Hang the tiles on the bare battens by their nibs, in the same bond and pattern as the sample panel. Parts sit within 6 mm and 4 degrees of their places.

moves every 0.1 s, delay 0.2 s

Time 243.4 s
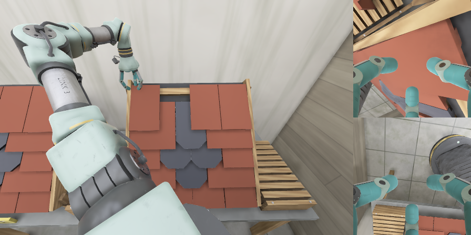C538 R630568164500600500407500536041t500471647i525514647m475514647e576508118 L445572402501600505498495600041t500529647i525486647m475486647e421517335 E556538

L455541466
L456545471
L456548476
L456551479499500500500e477523481
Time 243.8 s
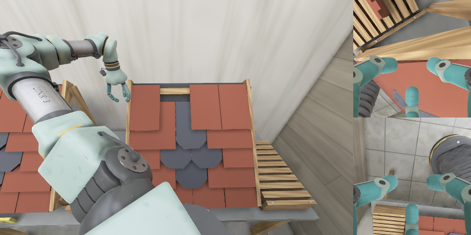C538 R630568164500600500407500536041t500471647i525514647m475514647e577508118 L431584391500600504498496600041t500529647i525486647m475486647e409521324 E556538

L456553481e479525484
L456554483499500500500e482526487
L456555483e485524489
L456555484499500500500e487525491
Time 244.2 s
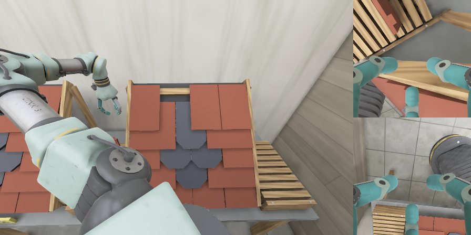C538 R630568164500600500407500536041t500471647i525514647m475514647e577508118 L416602384500600503498497600041t500529647i525486647m475486647e400529316 E556538

L456554483499500500500e488526492
L459553484e489527493
L462551485499500501500e491527495
L468546487e493526498
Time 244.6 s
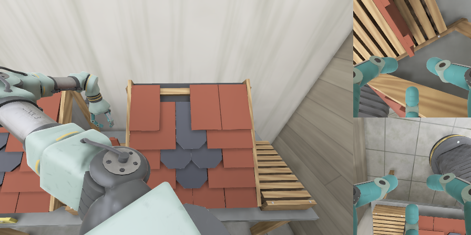C538 R630568164500600500407500536041t500471647i525514647m475514647e577508118 L403620380501600501498499600041t500529647i525486647m475486647e396537313 E556538

L474539490
L482530493
L489521495
L494512497500500500500
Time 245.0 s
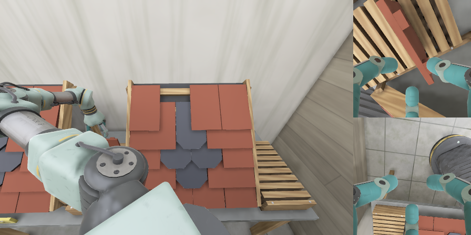C538 R630568164500600500407500536041t500471647i525514647m475514647e577508118 L394632376500600501498499600041t500529647i525486647m475486647e394544312 E556538

L497506498
hold
hold
hold
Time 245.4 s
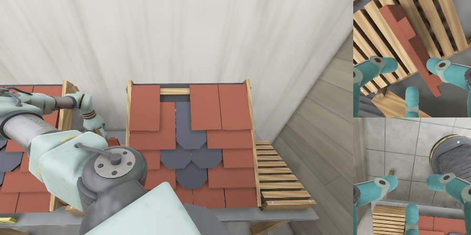C538 R630569164500600500407500536041t500471647i525514647m475514647e577508118 L392637376500600500498500600041t500529647i525486647m475486647e394547312 E556538

hold
hold
L500498500
L499498501
hold
L499499500
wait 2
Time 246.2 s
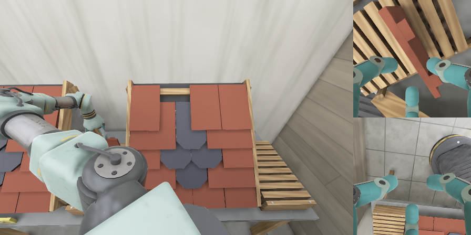C538 R630569164500600500407500536041t500471647i525514647m475514647e577508118 L392637376500600500498500600041t500529647i525486647m475486647e394547313 E556538

L500500499t500495500i496503500m505503500
L499502500
L499506500t500495500i496502500
L499509500t500494498i492504497m508505497
L499513499t500499500i499500500m502501500
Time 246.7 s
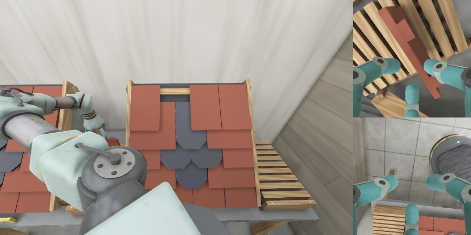C538 R630569164500600500407500536041t500471647i525514647m475514647e577508118 L392637376500600500498500600033t500524647i521488647m479488647e394547313 E556538

L500515499m499499500
L500517499i502499501
L500517499
L500515499
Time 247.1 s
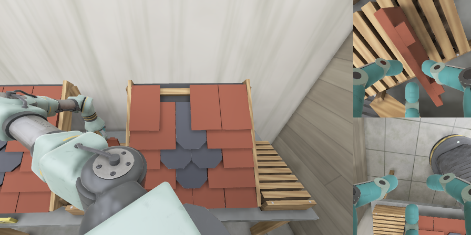C538 R630569164500600500407500536041t500471647i525514647m475514647e577508118 L392642376500600500498500600028t500523646i519489646m481489646e394550314 E556538

L500513499
L499510499
L500507499
hold
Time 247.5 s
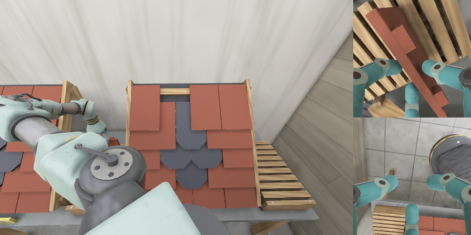C538 R630569164500600500407500536041t500471647i525514647m475514647e577508118 L392647376500600500498500600029t500523646i519489646m480488646e395553316 E556538

hold
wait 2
Lt500495500i496502500m504502500
hold
Lt500495500i496502500m504502500
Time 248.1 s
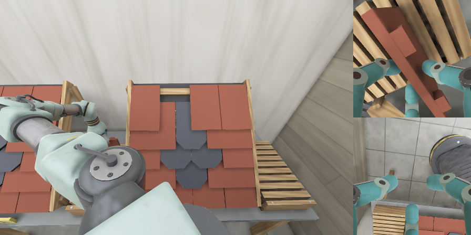C538 R630569164500600500407500536041t500471647i525514647m475514647e577508118 L392648376500600500498500600029t500523646i519489646m480489646e395553316 E556538

Lt500495500i496503500m504503500
Lt500495500i496503500m504503500
Lt500501500i500501500m504503500
L499499499i501500500m505503500
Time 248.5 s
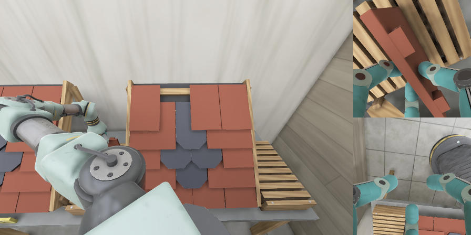C538 R630569164500600500407500536041t500471647i525514647m475514647e577508118 L392648376500600500498500600018t500517647i515491647m485491647e395553316 E556538

Lt500500499m506504499
Lm506504499
Lm506504499
Lt500494497i493504496m507505495
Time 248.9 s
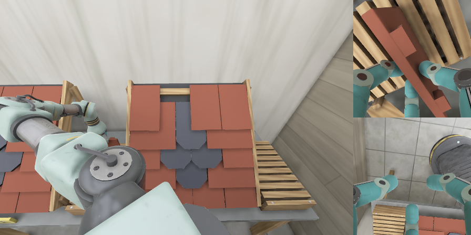C538 R630569164500600500407500536041t500471647i525514647m475514647e577508118 L392648376500600500498500600017t500518647i515491647m488493648e395553316 E556538

Lt500483492i480512488m519512486
Lt500474484i470517477m528519474
Lt500471482i474517478m527520474
L499497499i477516480m525520475
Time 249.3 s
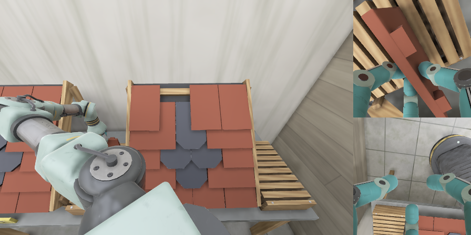C538 R630569164500600500407500536041t500471647i525514647m475514647e577508118 L392649376500600500498500600007t500517646i508494643m495494645e395554316 E556538

L499495499i475517478m525520476
L499491499
L499486499m524521476e498496496
L500479499
L500472498
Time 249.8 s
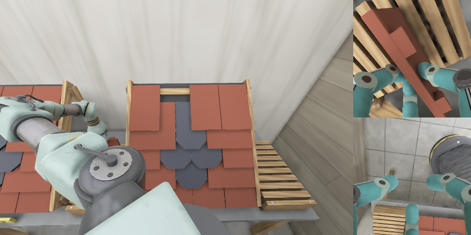C539 R630568164500600500407500536041t500471647i525514647m475514647e577508118 L392648376500600500498500600005t500516646i506494643m496494644e395553315 E556538

L501465497
L501459497
L501448498
L501442499m523522476
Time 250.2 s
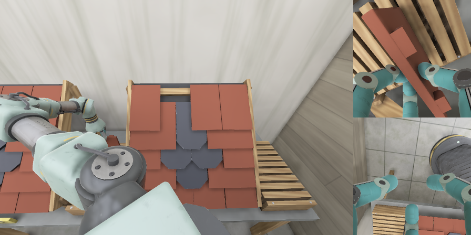C539 R631568164500600500407500536041t500471647i525514647m475514647e577508118 L392641376500600500498500600005t500516646i506494643m496494645e394548313 E556538

L500437499e501470491
L500434499500500500500
L500431498
L501428498
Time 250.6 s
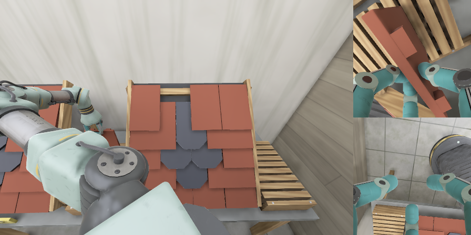C539 R631568164500600500407500536041t500471647i525514647m475514647e577508118 L392625376500600500498500600005t500516646i505494643m495495645e395539310 E556538

L502425497t501472482
L504422497t501472482m523523476
L507420496e513460493
L510419496499500500500
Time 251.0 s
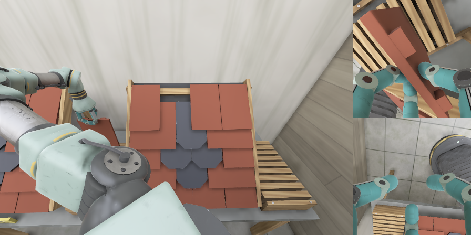C539 R631568164500600500407500536041t500471647i525514647m475514647e577508118 L392607376500600500498500600005t500516646i505494643m495495645e396530308 E556538

L513419494t501472482m522523477
L516420493
L521422492499500499500
L526425493498500500500
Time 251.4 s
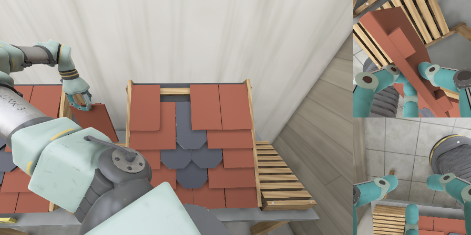C539 R631568164500600500407500536041t500471647i525514647m475514647e577508118 L394584375500600499498501600005t500516646i505494643m495495645e401517306 E556538

L533431494
L540438495498500500500
L547445497498500499500
L553452499498500499500t501472482m521524478e524478506
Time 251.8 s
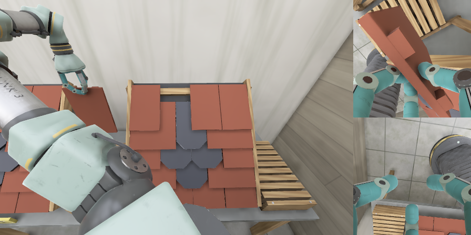C539 R631568164500600500407500536041t500471647i525514647m475514647e577508118 L401561374500600497498503600005t500516646i505494643m495495645e409504305 E556538

L559459501498500500500t501472482e517488511
L565465503498500500500t501472482e511498516
L569471504498500500500t501471481i478516479e514499520
L572474505498500499500t501471481m522523477
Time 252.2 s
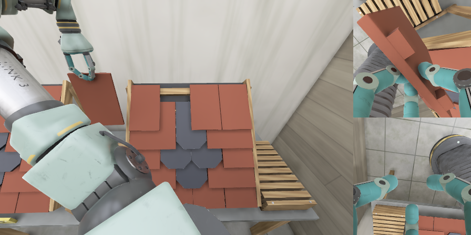C539 R630568164500600500407500536041t500471647i525514647m475514647e577508118 L416547374500600495498505600005t500517646i504494643m494495645e417496307 E556538

L574477506498500499500t501471482i479516480
L576480506498500499500t501471482
L576484506498500499500t501471482
L576489506498500499500t501471482i480517480m522523478
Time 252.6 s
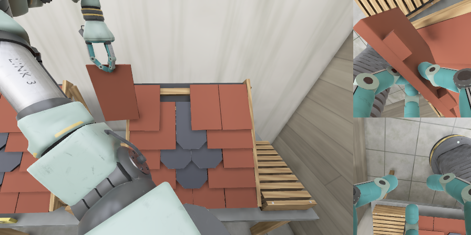C539 R630568164500600500407500536041t500471647i525514647m475514647e577508118 L441539376500600492498508600005t500517646i503494642m493496645e425494315 E556538

L575495506498500499500t501471482
L574501506498500499500t501471481
L572506505498500499500
L569510505498500499500
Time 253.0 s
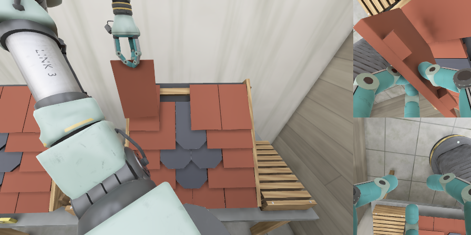C539 R630568164500600500407500536041t500471647i525514647m475514647e576508118 L464537379500599490498510599005t500517646i503494642m493496646e437491323 E556538

L564512504
L557512504499500499500
L547511502499500499500t501471481i480518479e529507521
L538508502t501471481m521522479
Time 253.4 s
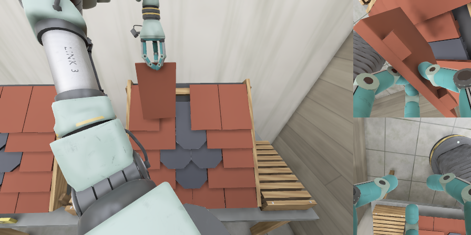C539 R630568164500600500407500536041t500471647i525514647m475514647e576508118 L484540381500599488498512599005t500517646i503494642m493496646e446492329 E556538

L528505501
L519502500
L511499499
hold
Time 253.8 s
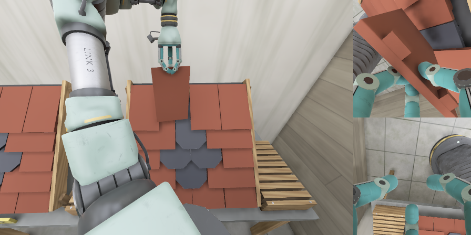C539 R630568163500600500407500536041t500471647i525514647m475514647e575508117 L498545382500599487498513599005t500517646i503494642m493496646e454494335 E556538

L502496498500500500500
hold
Lt501471481i481519479m520521480
hold
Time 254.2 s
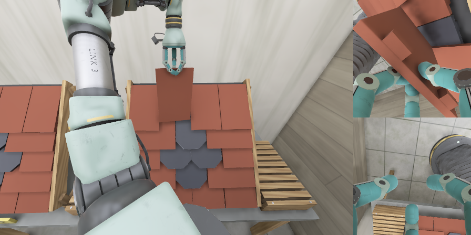C539 R630568163500600500407500536041t500471647i525514647m475514647e575508117 L500546383500599487498513599005t500517646i503494642m493496646e455494336 E556538

hold
hold
hold
L499495496
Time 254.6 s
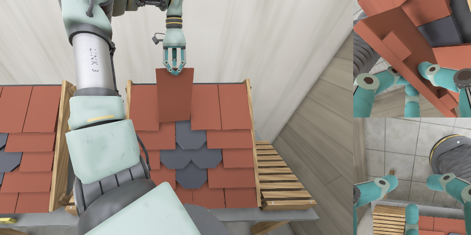C539 R630568164500600500407500536041t500471647i525514647m475514647e575508117 L500546383500599487498513599005t500517646i503494642m493496646e455494336 E556538

hold
Lt501471481i481520479m520521482
hold
hold
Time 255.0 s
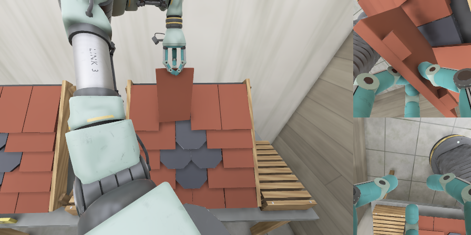C539 R630568164500600500407500536041t500471647i525514647m475514647e576508117 L500546382500599487498513599005t500517646i503494642m493496646e455494336 E556538

L499497498
L498500498499502500500
L498504498499504499500t501471481i482521479
L497509498500506499500
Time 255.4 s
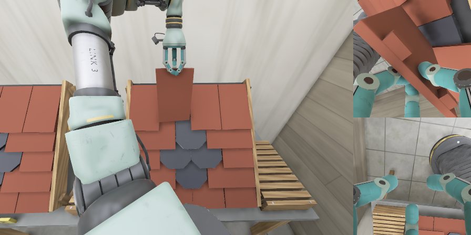C539 R630568164500600500407500536041t500471647i525514647m475514647e576508117 L500546382500599487498513599005t500517646i503495642m493496646e455494336 E556538

L497513500500507499500t501470481m519520482
L497514503501508499500
L497514509502506499500
L498512516503503499500
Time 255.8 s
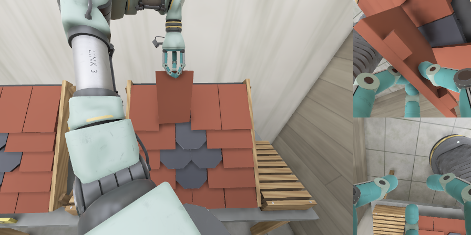C539 R630568164500600500407500536041t500471647i525514647m475514647e576508117 L500550382500599486504514599005t500517646i503495642m493497646e453496337 E556538

L498510524505500499500
L499510531506497499500t501470480i479515480m521522479
L499511535507495499500
L499512536508493500500
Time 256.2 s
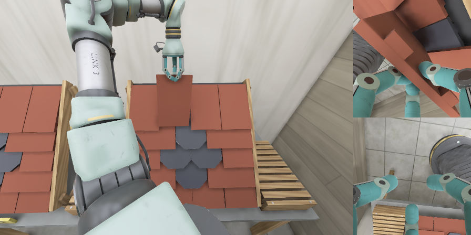C539 R630568164500600500407500536041t500471647i525514647m475514647e576508118 L499555388501599489508511599005t500518647i503495642m493497646e454499341 E556538

L499515536509493500500t501468479i480514481m520522480
L499516535509494500500
L499518534509495500500t501466478m518522482
L498518532509497500500t501465477m517521483
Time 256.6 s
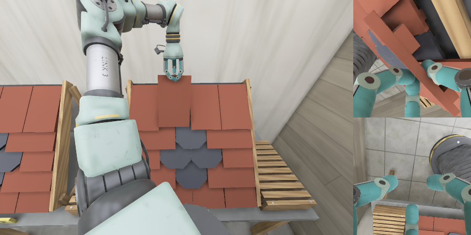C539 R630568164500600500407500536041t500471647i525514647m475514647e576508118 L500560399502600495502505600006t500521648i503497641m494497645e458503345 E556538

L498519530508498501500t501464477m516522484
L498519528t500466479m528517474
L498519527507499501500
L498518524
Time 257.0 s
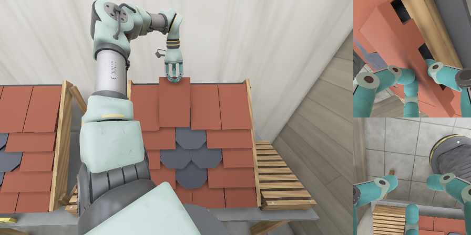C538 R630568164500600500407500536041t500471647i525514647m475514647e576508118 L500565408502600499499501600007t500523649i504496641m494495644e461507349 E556538

L498516521
L498514517
L498512512506500501500
L498509509
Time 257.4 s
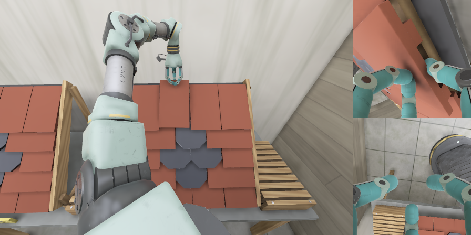C539 R630568164500600500407500536041t500471647i525514647m475514647e576508118 L499571415502600500498500600012t500524649i504494641m495492644e465512352 E556538

L498506506
hold
hold
L499499502
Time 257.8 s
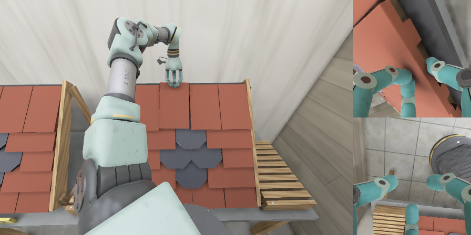C538 R630568164500600500407500536041t500471647i525514647m475514647e576508118 L499576418502600501498499600014t500526650i505493641m496491644e467515354 E556538

hold
hold
hold
L499498501t500464480m527522475
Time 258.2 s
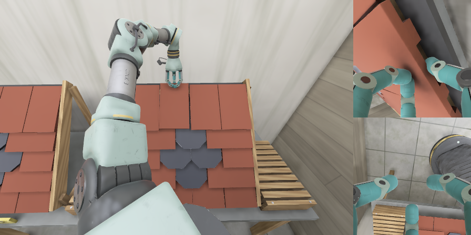C539 R630568164500600500407500536041t500471647i525514647m475514647e576508118 L499576418502600501498499600014t500526650i505493641m496490644e466515354 E556538

Lt500471485i486512489m518517485
Lt500488493i504501501m497505498
Lt500501497i518493505m482496503
Lt500502497i519493506m479495503
L499498498t500505499i516494504m483494503
Li507497501m493497501
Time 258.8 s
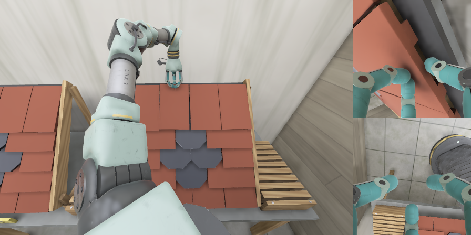C539 R630568164500600500407500536041t500471647i525514647m475514647e576508118 L499576419501600504498496600023t500524647i514490644m486490645e465515354 E556538

Lt500501500
L499498498
L499495498
L499491496
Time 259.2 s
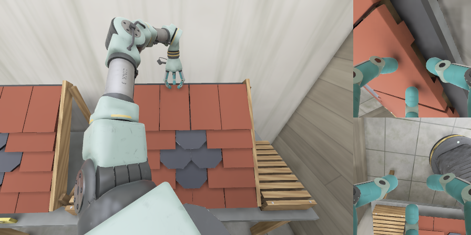C539 R630568164500600500407500536041t500471647i525514647m475514647e576508118 L499576419501600505498495600041t500528646i524486647m475485647e465515354 E556538

L498484491
L497479484
L495475474
L493474464499500500500
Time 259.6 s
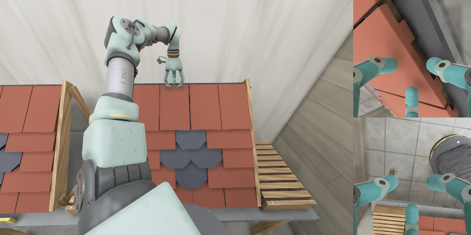C539 R630568164500600500407500536041t500471647i525514647m475514647e575508118 L499574418501600505498495600041t500529646i525485646m475485647e464512352 E556538

L489478452e462481478
L486484441498500500500e454483475
L483492433498500501500e447489473
L482498428497500501500e448492472
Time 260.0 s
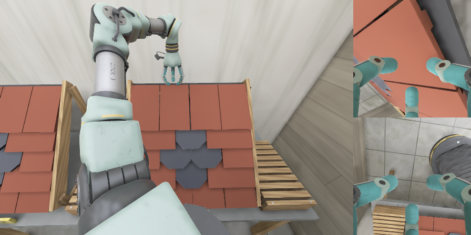C539 R630568164500600500407500536041t500471647i525514647m475514647e575508118 L497566407501600505498495600041t500528646i525485646m475485647e453506346 E556538

L482502428497500501500
L483504432497500501500
L485504441
L487504451498500501500
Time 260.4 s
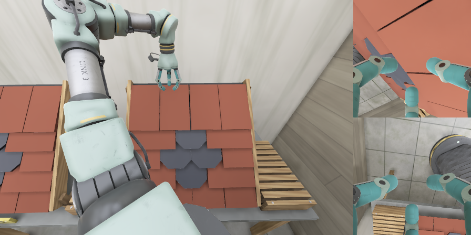C538 R630568164500600500407500536041t500471647i525514647m475514647e576508118 L493566388501600503498497600041t500528646i525485646m475485647e440504339 E556538

L490502464
L493501476498500500500
L496500487
hold
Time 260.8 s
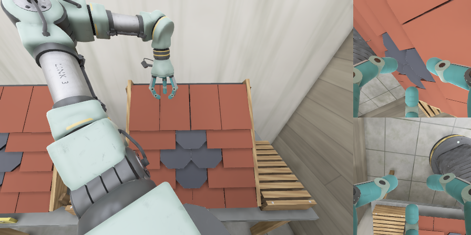C538 R630568164500600500407500536041t500471647i525514647m475514647e576508118 L489567371500600501498499600041t500528646i525485646m475485647e429504332 E556538

hold
hold
hold
hold
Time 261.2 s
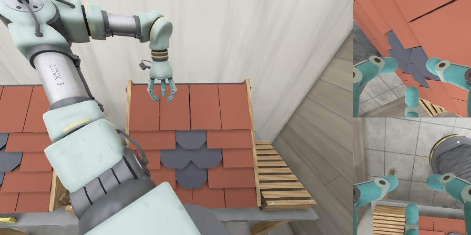C538 R630568164500600500407500536041t500471647i525514647m475514647e576508118 L488567369500600500498500600041t500528646i525485646m475485647e428504331 E556538

hold
L498499500
hold
hold
L499499500
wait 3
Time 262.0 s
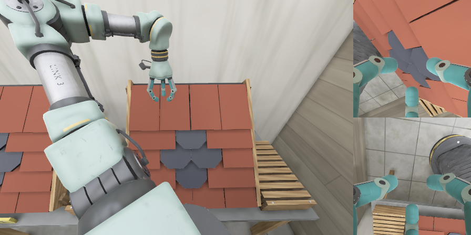C538 R630568164500600500407500536041t500471647i525514647m475514647e576508118 L488568369500600500498500600041t500528646i525485646m475485647e428504331 E556538

hold
hold
hold
hold
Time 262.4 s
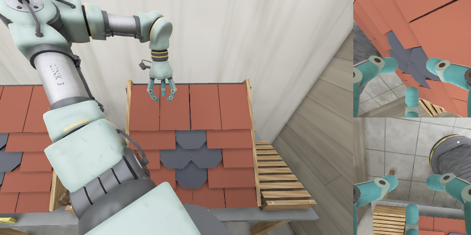C538 R630568164500600500407500536041t500471647i525514647m475514647e576508118 L488568369500600500498500600041t500528646i525485646m475485647e428504331 E556538

hold
hold
hold
hold
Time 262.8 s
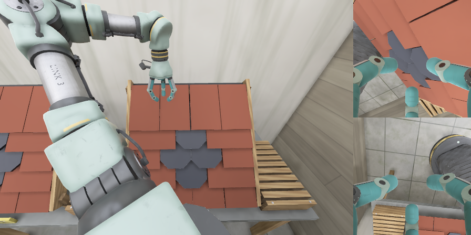C538 R630568164500600500407500536041t500471647i525514647m475514647e576508118 L488568369500600500498500600041t500528646i525485646m475485647e428504331 E556538

done
